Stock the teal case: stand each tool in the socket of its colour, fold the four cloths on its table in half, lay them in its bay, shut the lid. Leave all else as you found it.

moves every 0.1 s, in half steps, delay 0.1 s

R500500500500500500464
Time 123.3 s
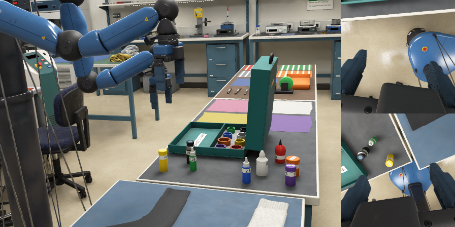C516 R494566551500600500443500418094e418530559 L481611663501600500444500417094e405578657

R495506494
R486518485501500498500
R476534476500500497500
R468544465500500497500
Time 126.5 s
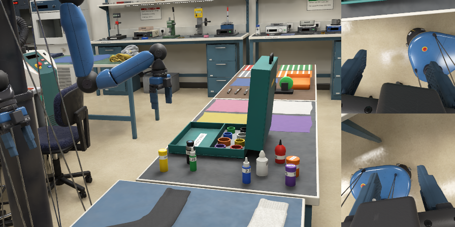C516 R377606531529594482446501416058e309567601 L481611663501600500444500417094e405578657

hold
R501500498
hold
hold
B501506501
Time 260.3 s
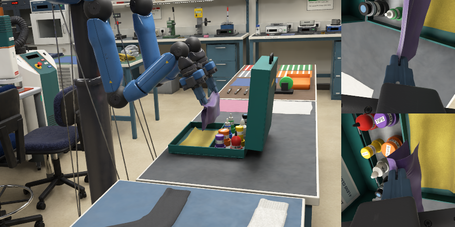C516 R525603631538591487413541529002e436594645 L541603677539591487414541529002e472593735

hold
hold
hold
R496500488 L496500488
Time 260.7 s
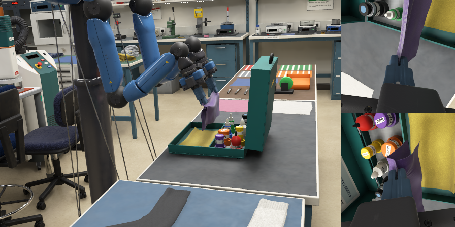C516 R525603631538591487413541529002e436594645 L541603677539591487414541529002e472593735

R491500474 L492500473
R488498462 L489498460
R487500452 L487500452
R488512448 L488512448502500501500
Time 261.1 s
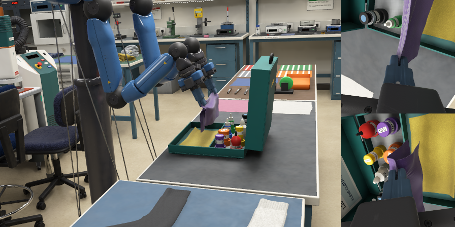C516 R523603623538591487413541529002e435594644 L539603669539591487414541529002e474592730

R492522448499500502500 L491522450500500503500
R500534466499500504500 L500534466499500504500
R507540483501500506500 L510540482501500506500
R513536492 L515534493
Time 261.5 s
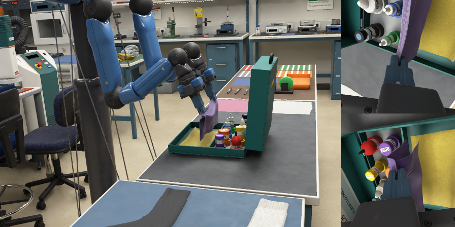C516 R523611615536593488412538530002e434594643 L538611661536593488412538530002e475591727

R515526496 L515524496
R513520495 L512522496
R511518495 L510520497
R500520500 L500520500
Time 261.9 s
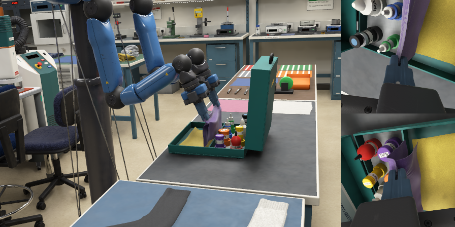C516 R526616614536593488412538530002e435594643 L541616660536593488412538530002e476590727

R488520504 L488518504
R477520508 L477520508
R470522511500500503500 L470522511502500501500
R468524511 L469524510500500503500
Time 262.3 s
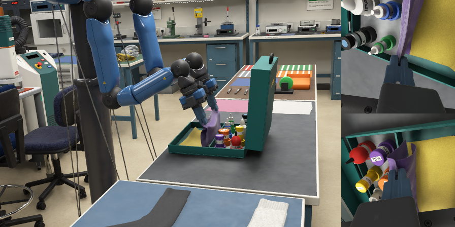C516 R521621615535593488412537530002e430594645 L537621662535593489412537530002e473592730

R470524508 L471524509
R470526508 L470526511
R471526509 L470526511
R471526509500500503500 L470528511502500501500
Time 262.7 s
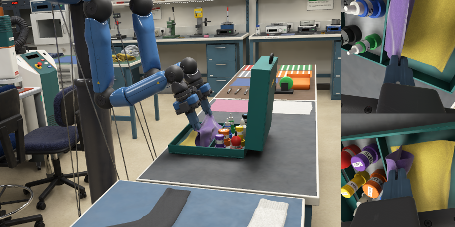C516 R515627617534593488412536530002e421594647 L531626664534593488412536530002e468593735

R471526509 L471528509500500503500
R471528509 L471528509
R471528509502500501500 L474528509
R471528509500500503500 L474528509502500501500
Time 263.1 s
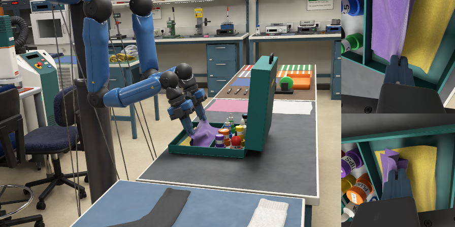C516 R509633620533594489411535530002e415594649 L524633666533594489411535530002e465594740

R474530509 L473528510502500504500
R474530509500500503500 L474530509
R475528507 L475528507
R479522505 L480522508
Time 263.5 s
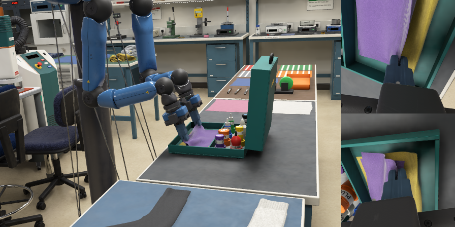C516 R503639621531594489411533530002e409593651 L519639668532594490411533530002e463594744

R485516504 L487516505500502503500
R493508503 L492508504
L497502500500500500500
L500500500
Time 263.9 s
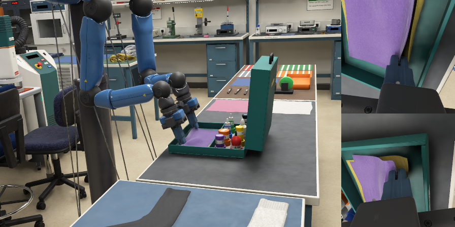C516 R501641622531594489411533530002e407592652 L517641668531595489411533531002e462594745

hold
hold
R500500500502500501518 L500500500500500500518
hold
hold
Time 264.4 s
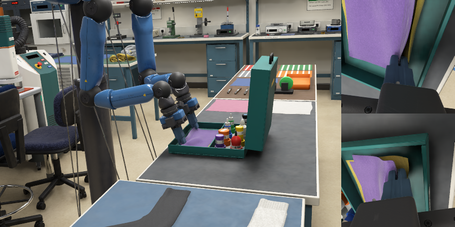C516 R501641622531595490410533530002e407592652 L517641669531595489411533530002e462594745

hold
hold
hold
hold
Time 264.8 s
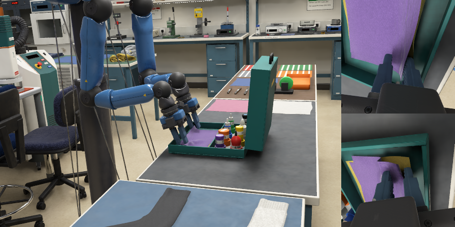C516 R501641622531595490410532530020e407592652 L517642669531595489411533530020e462594745

hold
hold
R497490500498500499500 L497490500
R493478503 L494480501
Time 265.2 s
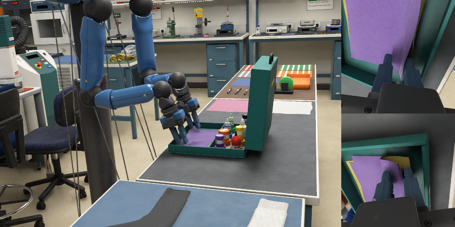C516 R501641622531595490410533530020e407592652 L517641669531595489411533530020e462594745

R492470504498502499500 L493470503500498497500
R495464504 L495462504
R502456504 L503454507500500500500
R511448505 L510448507
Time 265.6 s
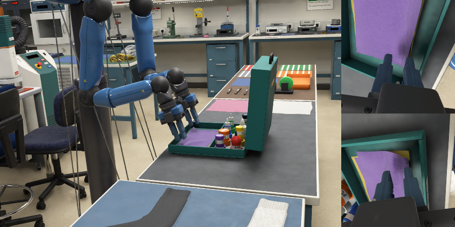C516 R500634623532594489411534531020e406592652 L516634669532594489411534530020e462594745

R516444509 L516446509500500503500
R518444510500500503500 L519446508502500504500
R519450508502498504500 L517450507
R514458508 L514456505502500501500
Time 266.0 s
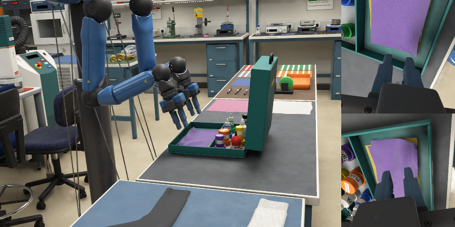C516 R503622625531594489411533530020e413594649 L519622671530595490410532530020e464594741

R510468507500500503500 L511466505
R507476505 L507474505
R504486501 L503486502
hold
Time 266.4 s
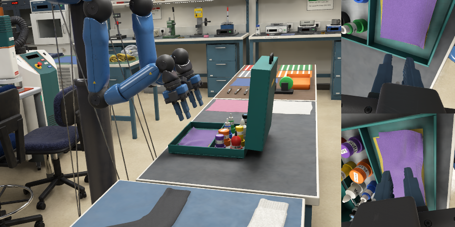C516 R505616626529595489410531530020e418594648 L521615672530595490410531531020e466594739

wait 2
L500500500
hold
B500505500
L500500500500500503500 B500513500
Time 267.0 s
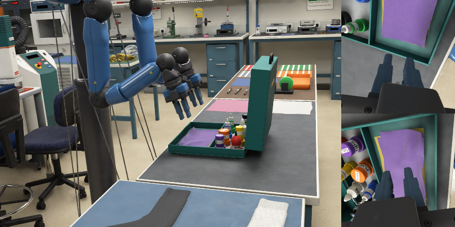C516 R506615626529595489410531530020e418594648 L521615672530595490410531530020e466594740

B499524500
B499533500
L503500510498500499500 B499541500
L501500508 B499547500
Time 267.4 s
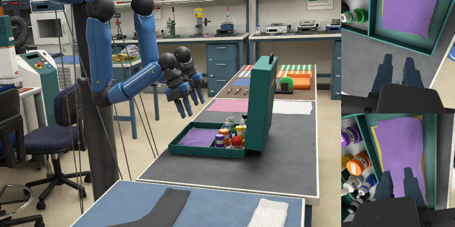C516 R509616636529595490410531530020e422594661 L525615682529595491410530531020e470594752

B499552500
B499555500
B499556500
B499556501
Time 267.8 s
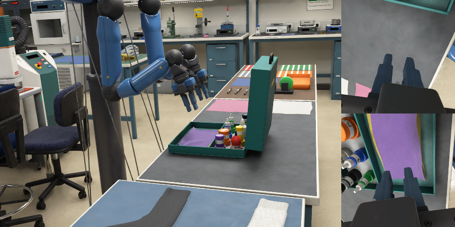C516 R516615659529595489410531530020e429594684 L532615705529595490410531530020e477594775

B499554501
B499551500
B499546500
B500540500
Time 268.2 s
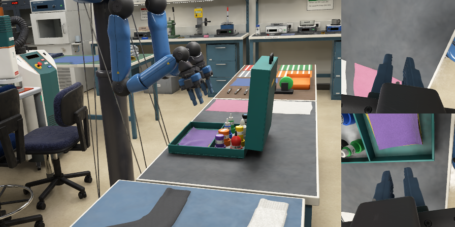C516 R523615682529595489410531530020e436594706 L539615729529595490410531530020e484594797

B500532500
B500523500
B499514500
R498500496
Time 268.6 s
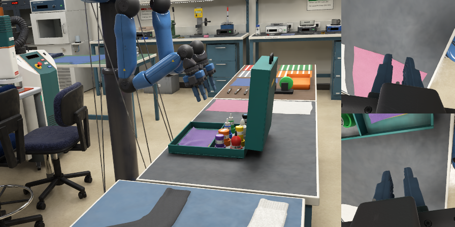C516 R528615695529595489410531530020e440594716 L543615741529595490410531530020e488594808

hold
hold
hold
hold
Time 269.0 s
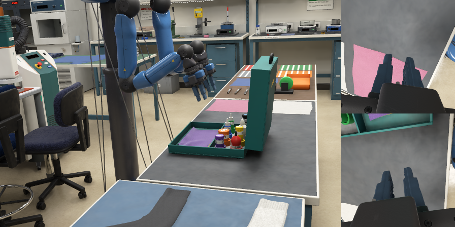C516 R527615694529595490410531530020e440594716 L543615740530595491410531530020e487594808

hold
hold
hold
hold
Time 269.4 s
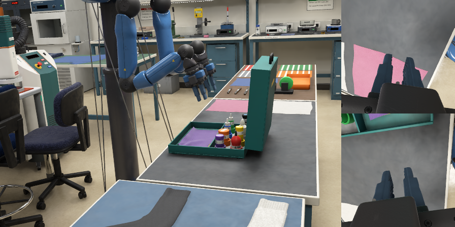C516 R527615695529595489410531530020e440594717 L543615741529595490410531530020e488594808

R500500500500500500536 L500500500500500500536
R506504512502500501500 L506504512
R513506524502500504500 L513506524500500503500
R520510534502500504500 L520510534501500506500
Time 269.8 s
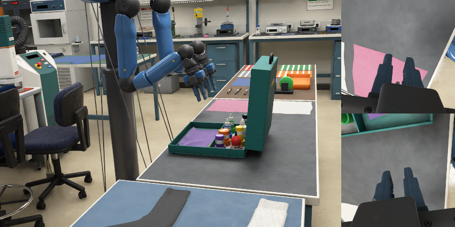C516 R528616696529595490410530531023e441594716 L544616743529595490410531530029e487594809

R526512540501500506500 L525514542503500507500
R527516548503500507500 L529516550503502507500
R531518556504502508500 L534518556503502507500
R537520565503502510500 L540520565503500510500
